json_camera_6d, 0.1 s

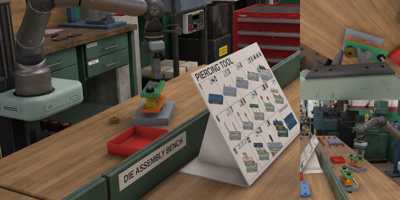R 21 -91 1745, 5 96 29, 19 27 -94, 44. Base. Camera 552, -5 -96 -29
{"arm": {"position": [0.021, -0.091, 1.745], "rotation": [0.979, -0.106, 0.172, 0.195, 0.273, -0.942], "gripper": 0.044}, "base": [0.000, 0.000, 0.000]}

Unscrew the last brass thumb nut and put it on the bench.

{"arm": {"position": [0.021, -0.092, 1.745], "rotation": [0.961, 0.029, -0.274, -0.271, 0.291, -0.918], "gripper": 0.044}, "base": [0.000, 0.000, 0.000]}
